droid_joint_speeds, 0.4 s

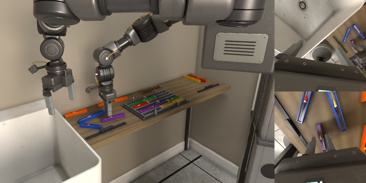R joints 69 2 -108 46 -62 -3 -91, 577 -112 43, 0 0 -100, 73 -68 0, 31. L joints 92 15 -112 71 -70 9 147, 608 177 225, 0 0 -100, 0 -100 0, 110. Torso joints 845. Base. Camera 100 782 597, 31 -86 -41, -94 -33 -2

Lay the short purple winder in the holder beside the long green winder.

[-0.02, -0.04, -0.02, -0.09, 0.03, 0.03, -0.04, 0.72, 0.00, 0.00, 0.00, 0.00, 0.00, 0.00, 0.00, 0.00, 0.000, 0.000, 0.000, 0.000]
